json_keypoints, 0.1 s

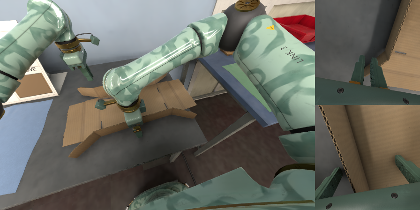R 444 5 13, 2 1 -100, 100 4 2, 109. L 684 158 90, -1 0 -100, -100 -3 1, 13. Base. Head -17 54. Camera 232 -21 399, 56 -17 -81, -29 -96 0
{"right": {"points": [440.9, 3.8, 133.4, 379.1, 2.1, 12.0, 508.0, 7.3, 14.9]}, "left": {"points": [684.8, 157.6, 210.4, 667.5, 157.4, 90.5, 700.2, 158.3, 90.3]}, "base": [0.0, 0.0, 0.000], "head": [-0.299, 0.949]}

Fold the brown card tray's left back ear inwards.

{"right": {"points": [445.7, 3.1, 123.9, 380.0, 1.0, 4.3, 509.6, 6.4, 3.4]}, "left": {"points": [694.6, 177.6, 208.7, 677.4, 177.5, 88.8, 710.0, 178.5, 88.6]}}
